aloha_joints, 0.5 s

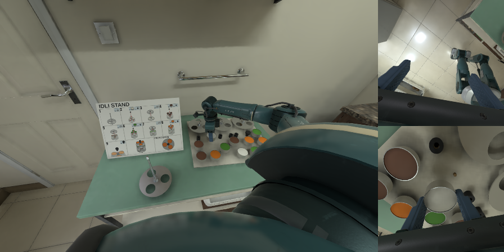R joints 51 61 -63 81 -110 88 -23, 445 -445 75, -13 -11 -99, 66 -75 0, 54. L joints 22 135 0 107 138 -99 12, 277 401 502, 0 0 -100, 0 -100 0, 110. Torso joints 422. Base. Head -34 41. Camera 99 -48 598, 62 -42 -66, -56 -83 0
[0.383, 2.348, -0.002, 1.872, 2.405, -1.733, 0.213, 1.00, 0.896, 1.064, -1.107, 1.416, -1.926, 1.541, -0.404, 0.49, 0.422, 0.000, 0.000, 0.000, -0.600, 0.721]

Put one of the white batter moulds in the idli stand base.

[0.384, 2.348, -0.003, 1.872, 2.405, -1.733, 0.213, 1.00, 0.875, 1.101, -1.141, 1.820, -1.971, 1.607, -0.363, 0.40, 0.422, 0.000, 0.000, 0.000, -0.598, 0.721]
